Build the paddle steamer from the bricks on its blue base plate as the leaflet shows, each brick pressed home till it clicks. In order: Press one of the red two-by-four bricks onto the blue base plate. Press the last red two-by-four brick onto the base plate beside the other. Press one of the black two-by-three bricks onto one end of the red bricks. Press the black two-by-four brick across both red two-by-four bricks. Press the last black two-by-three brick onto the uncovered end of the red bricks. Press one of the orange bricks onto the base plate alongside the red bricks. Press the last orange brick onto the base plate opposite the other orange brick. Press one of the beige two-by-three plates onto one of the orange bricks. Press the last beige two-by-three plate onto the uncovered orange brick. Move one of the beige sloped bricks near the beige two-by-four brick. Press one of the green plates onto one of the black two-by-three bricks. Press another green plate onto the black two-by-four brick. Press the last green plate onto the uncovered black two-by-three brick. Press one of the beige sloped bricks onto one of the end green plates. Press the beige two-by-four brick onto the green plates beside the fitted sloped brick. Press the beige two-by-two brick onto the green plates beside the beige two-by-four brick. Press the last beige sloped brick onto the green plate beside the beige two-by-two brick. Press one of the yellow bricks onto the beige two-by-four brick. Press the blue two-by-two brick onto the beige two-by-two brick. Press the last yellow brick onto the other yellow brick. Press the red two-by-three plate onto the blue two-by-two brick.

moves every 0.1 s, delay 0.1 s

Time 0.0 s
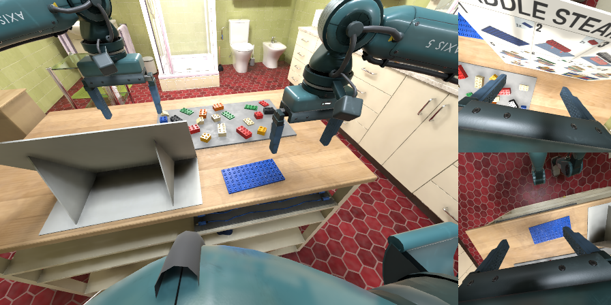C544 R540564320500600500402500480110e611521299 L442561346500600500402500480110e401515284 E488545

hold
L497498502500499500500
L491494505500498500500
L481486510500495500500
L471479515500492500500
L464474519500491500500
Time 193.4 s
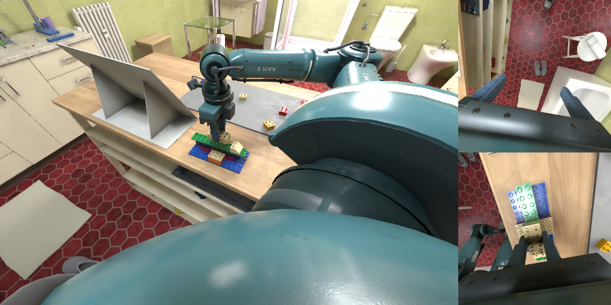C549 R495593348500600500543500590030e569542347 L353539285500600500454500411110e396508228 E452549

R505509498
R506511497
R506509497
R504507498
R502504499
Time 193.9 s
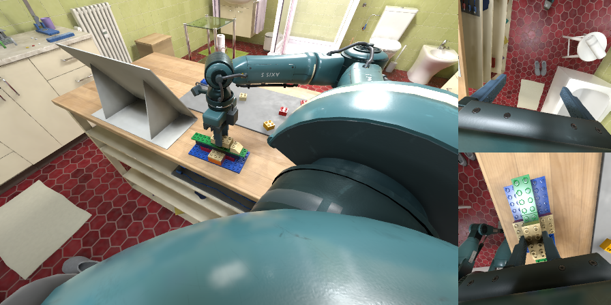C549 R497597347500600500543500590030e572543346 L353539285500600500454500411110e396508228 E452549

R501502500
R501502500
hold
R500501499
R500501499
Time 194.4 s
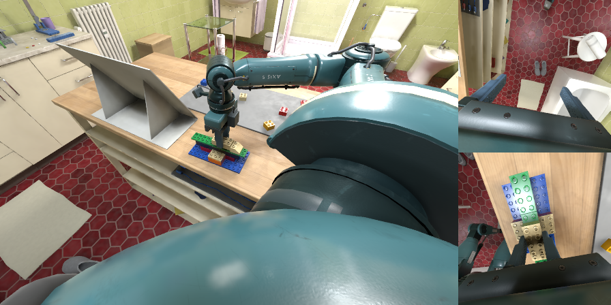C549 R497598347500600500543500590030e572543346 L353539285500600500454500411110e396508228 E452549

R501501499
R501501500
R501502500
R501504500
R501507500
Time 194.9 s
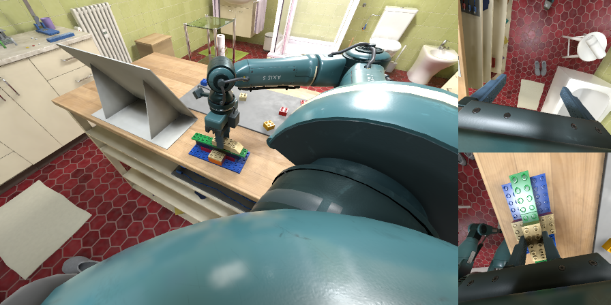C549 R498599347499600500543500590030e573543345 L353539285500600500454500411110e396508228 E452549

R501510500
R501512499499500499500
R501513499
R501512499
R501512499
hold
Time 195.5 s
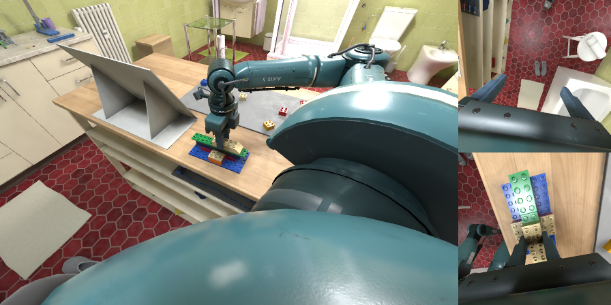C549 R498599347499600500543500590030e573543346 L353539285500600500454500411110e396508228 E452549

hold
R500507500
R499503500
R498501501500500500500
R498501501500500500514
hold
R499500500
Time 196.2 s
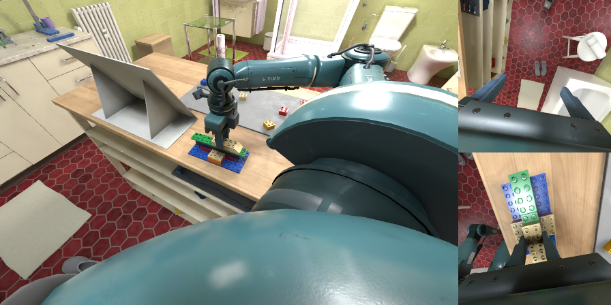C549 R497599347499600500543500590032e572543346 L353539285500600500454500411110e396508228 E452549

hold
R500498500
R500492500
R501484503499500499503
R504477515499499500500
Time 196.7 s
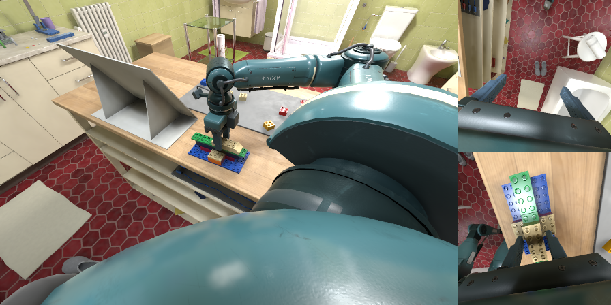C549 R497598347499600500543500590044e572543346 L353539285500600500454500411110e396508228 E452549

R507475529500497502500
R510481543501496503500
R512491551502496503500
R514498556502496503500
R514500556502496504500
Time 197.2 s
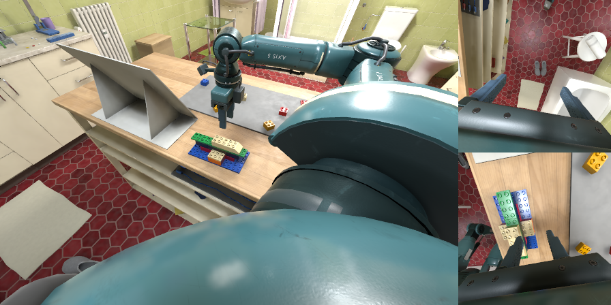C549 R501588363496600500539501592047e575540344 L353539285500600500454500411110e396508228 E452549

R514500556502495504500
R514500556502495504500
R514501556502495503500
R513501556502496503500
R513501556503496504500
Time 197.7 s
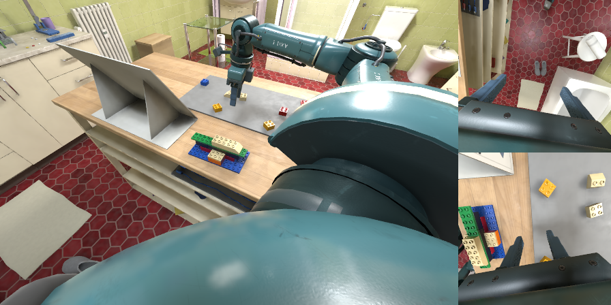C549 R509588393489599502531502595047e573541345 L353539285500600500454500411110e396508228 E452549

R513502556503495504500e475502511
R513507553502495503500e469500512
R511512548502496503500e463503513
R509518539502497502500
R507524529502497502500
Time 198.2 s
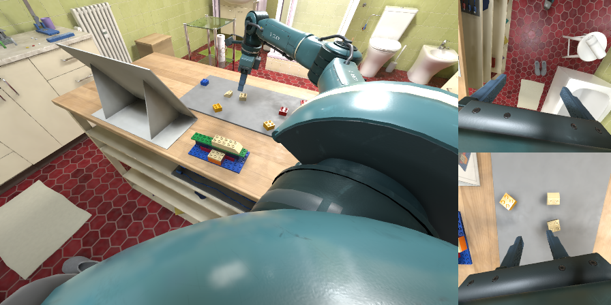C549 R516590420481598503523501597047e558542351 L353539285500600500454500411110e396508228 E452549

R505525523502497502500
R503522514
R500517507501499500500
R500510503
R499504501
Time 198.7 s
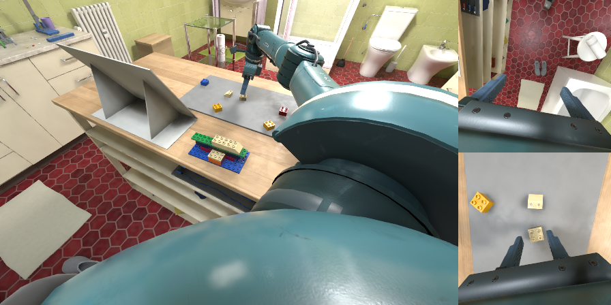C549 R518602430478597504519501598047e542545354 L353539285500600500454500411110e396508228 E452549

hold
hold
R500507500
R500513500
R500515500
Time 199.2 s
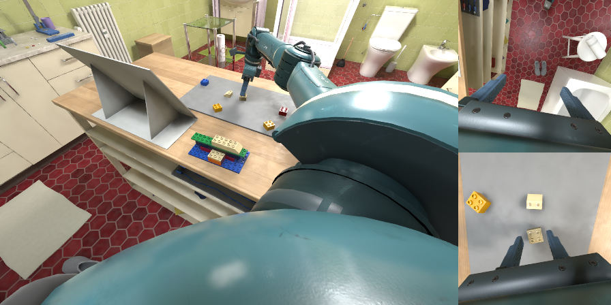C549 R518604430478597504519500598047e541546354 L353539285500600500454500411110e396508228 E452549

R500512500
R501509500
R500505500
hold
R500501500
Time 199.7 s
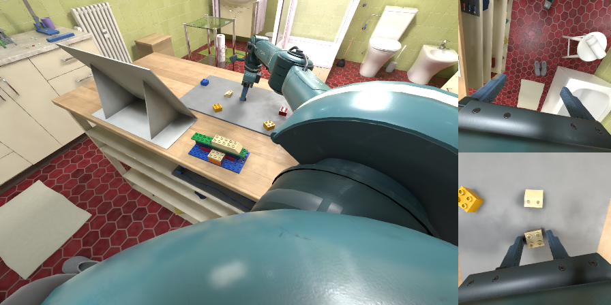C549 R518610430478597504519500598047e538548354 L353539285500600500454500411110e396508228 E452549

hold
R500500500500500500460
R499500500500500500460
R500500500500500500460
R500500500500500500464
hold
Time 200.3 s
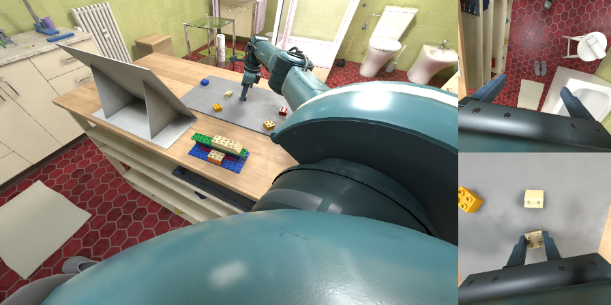C549 R518610430478597504519500598031e538548354 L353539285500600500454500411110e396508228 E452549

hold
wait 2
R500492501
R499483500
R498471496
R498463492499502500500
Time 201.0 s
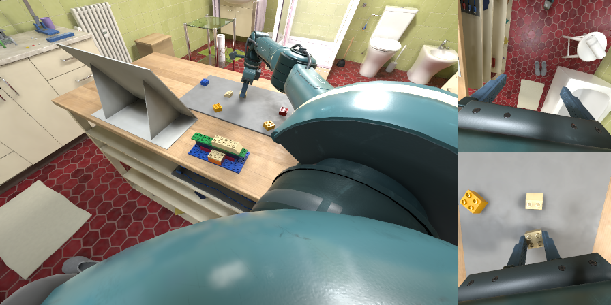C549 R518605430478598504519500598030e540547354 L353539285500600500454500411110e396508228 E452549

R495463484499503501500
R490471475499503501500
R489478468500503501500
R486483460500503501500
R482488451499504500500
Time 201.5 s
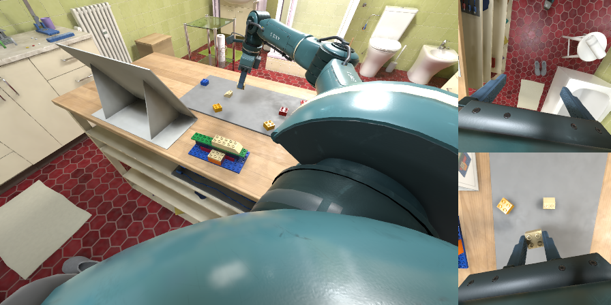C549 R514589419478597506524500597030e559543351 L353539285500600500454500411110e396508228 E452549

R479494446499504500500
R478498446499505501500
R477500446499505501500
R477500446498505500500
R475501447499504500500
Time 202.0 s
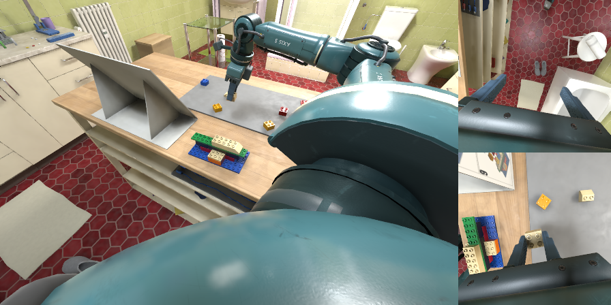C549 R503586391479598508532499595030e574540344 L353539285500600500454500411110e396508228 E452549

R474501448499504501500
R473501448499505501500
R472501448499505500500
R473505453499504500500
R476510459500503500500e485506508
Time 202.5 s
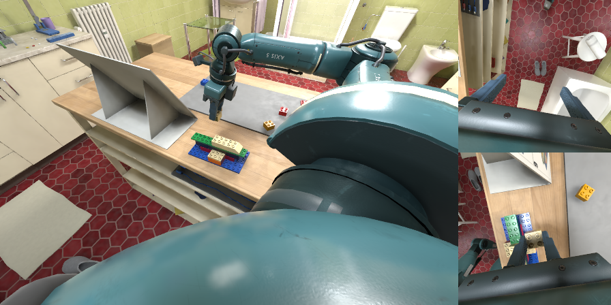C549 R490587364480598509540500592030e574541345 L353539285500600500454500411110e396508228 E452549

R484513471500502500500e488503506
R492512484
R497508494499501500500
hold
R500501500
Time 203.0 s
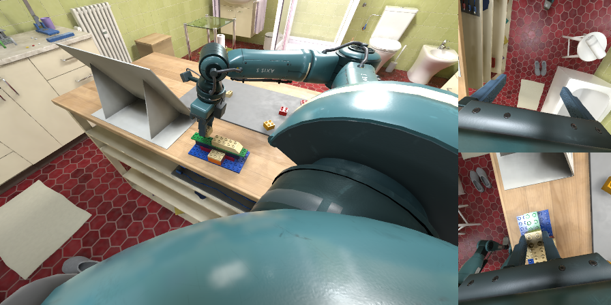C549 R484592354481598509543500590030e569543347 L353539285500600500454500411110e396508228 E452549

hold
hold
R502504499
R503509498
R505511498
R506510498
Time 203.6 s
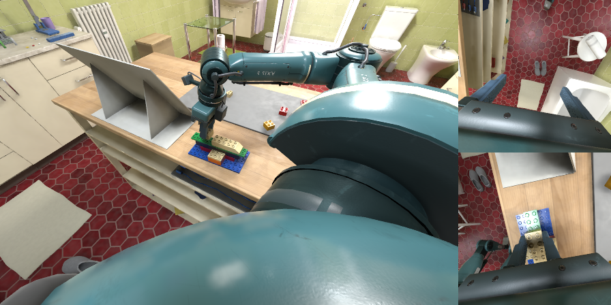C549 R484594353481598509543500590030e569543347 L353539285500600500454500411110e396508228 E452549

R505508498
R502505498
hold
R500501500
R501502500
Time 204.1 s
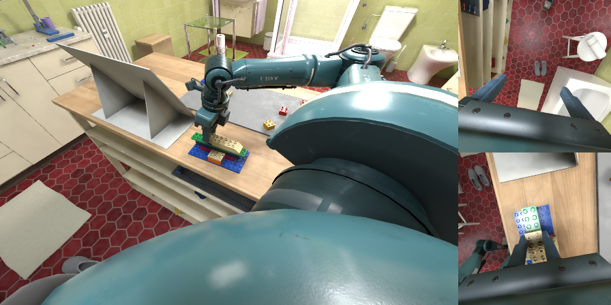C549 R486597352481598509543500590030e571543346 L353539285500600500454500411110e396508228 E452549

hold
R501501500
R501501500
R501502500
R502503499
R502505499
R502507499
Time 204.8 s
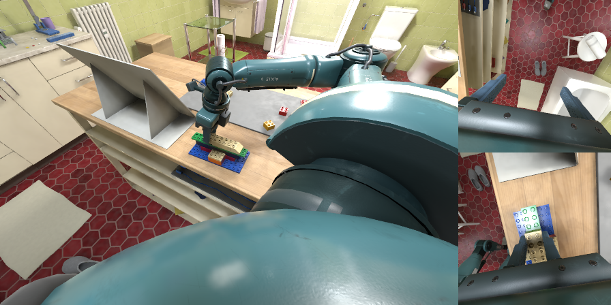C549 R486598352480598509543500590030e572543346 L353539285500600500454500411110e396508228 E452549

R501509499
R501511499499500498500
R502510499
R502510499
hold
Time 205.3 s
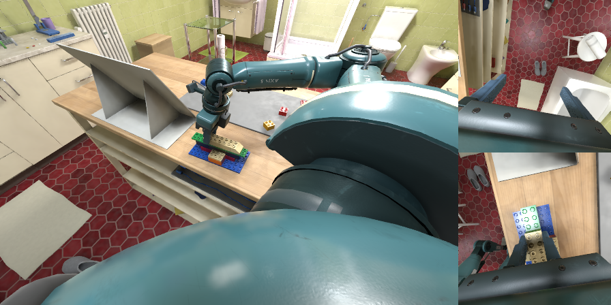C549 R486599353481598510543499590030e572544346 L353539285500600500454500411110e396508228 E452549

R502511499
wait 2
R500506500
R499503500499500500500
R498501501
R498501501499500500514
hold
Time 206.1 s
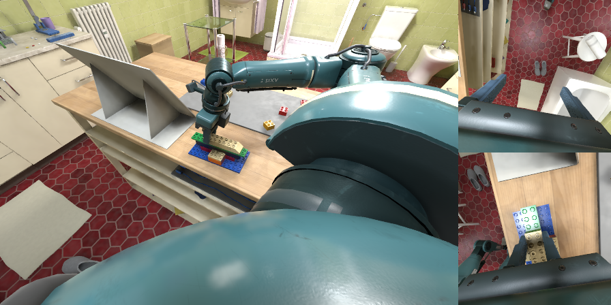C549 R486598353481598510543500590030e571544346 L353539285500600500454500411110e396508228 E452549

R499500500500500500500
hold
R500498499
R500493500
R501486502499500499503
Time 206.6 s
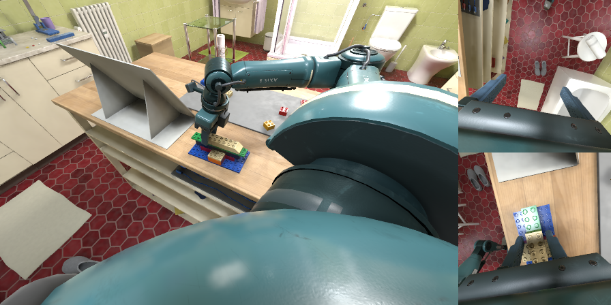C549 R486598352481598509543500590044e571544346 L353539285500600500454500411110e396508228 E452549

R507478511500500500500
R514474522501500502500
R522481534502501504500
R526490542502501505500
R527496546502500505500
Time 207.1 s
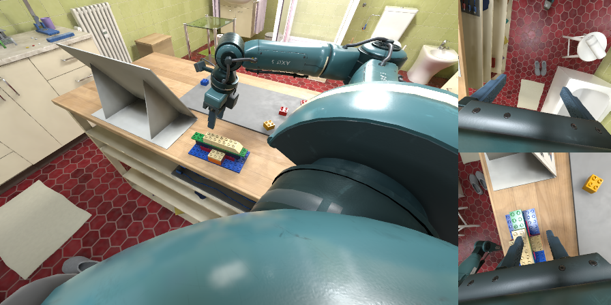C549 R493588363478597511544500590047e577540343 L353539285500600500454500411110e396508228 E452549

R525499547502500505500
R522500549502501505500
R519500550503501505500
R515500552503501505500
R510501553503501505500
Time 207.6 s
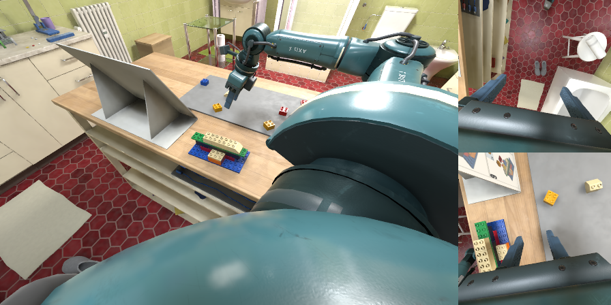C549 R505587388469594515544501590047e584537338 L353539285500600500454500411110e396508228 E452549

R504501553503500505500
R500500553503500505500
R496500553503501504500
R492503553504501504500e464508519
R489509552504500505500e458510518
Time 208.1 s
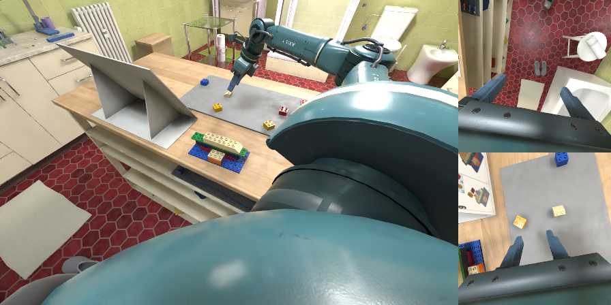C549 R506587416460590518545502589047e574542345 L353539285500600500454500411110e396508228 E452549

R488516549503500505500e452511516
R489526539503501504500
R491529529503501503500
R495526516502501502500
R497519507
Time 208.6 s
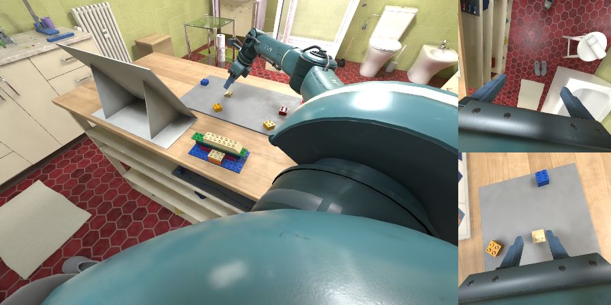C549 R502599437453586522545502589047e551547352 L353539285500600500454500411110e396508228 E452549

R498510502
R499503500501500500500
hold
R500500500
hold
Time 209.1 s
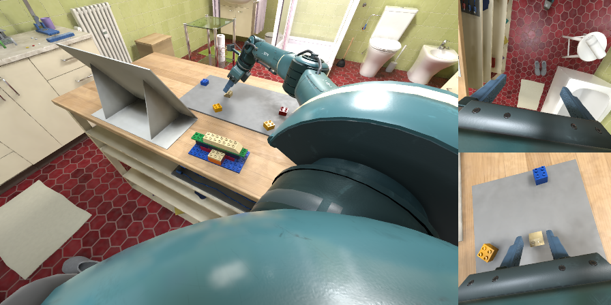C549 R501602438453585524546501589047e548550353 L353539285500600500454500411110e396508228 E452549

hold
R499500500
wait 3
R500507501
R501513501500499500500
R501515500
R500512500
